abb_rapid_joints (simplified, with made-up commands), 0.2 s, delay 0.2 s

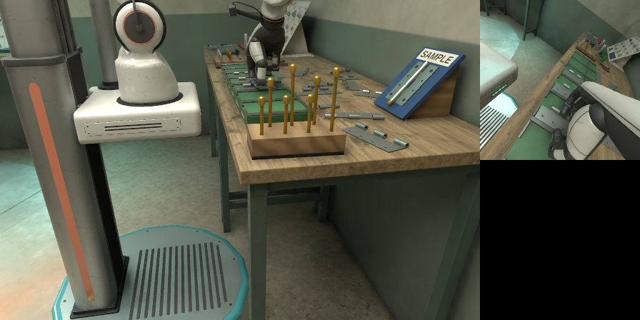R joints -2 -1 138 21 60 -129, 372 111 863, -7 -16 -99, 0 99 -16, 20, tips 24 37 155, 24 95 157, 9 62 94, -14 59 83, -31 58 75. Torso joints 471. Base. Camera 165 -906 1118, 13 89 -43, 99 -16 -2
MoveAbsJ [-1.8,-0.9,138.0,21.5,60.1,-128.8], v10, fine, tool0;
g_MoveTo 19.7;
Set_thumb [23.8,37.2,155.2];
Set_index [24.0,94.7,156.8];
Set_middle [9.3,61.7,94.5];
Set_ring [-14.3,59.5,82.9];
Set_little [-31.1,57.5,75.2];
Set_torso [471.3];
Set_base [0.0,0.0,0.0];

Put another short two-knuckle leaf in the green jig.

MoveAbsJ [-1.9,-1.2,138.0,21.2,60.4,-128.5], v20, fine, tool0;
g_MoveTo 20.0;
Set_thumb [23.8,38.0,154.2];
Set_index [23.6,95.2,156.7];
Set_middle [8.3,62.0,104.5];
Set_ring [-14.2,56.7,93.1];
Set_little [-29.8,56.2,81.4];
